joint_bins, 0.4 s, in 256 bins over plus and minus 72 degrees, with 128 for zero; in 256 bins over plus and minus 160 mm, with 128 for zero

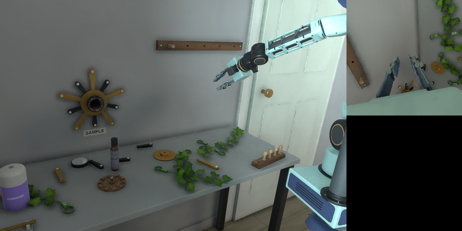R joints 17 4 50 115 -60 18 -30, 572 251 383, 78 21 -59, -53 -27 -80, 34. Torso joints 392. Base. Camera -587 801 635, 91 -26 -32, -25 -97 5

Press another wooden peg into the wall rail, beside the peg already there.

147 122 131 135 202 137 51 63 128 128 128 128
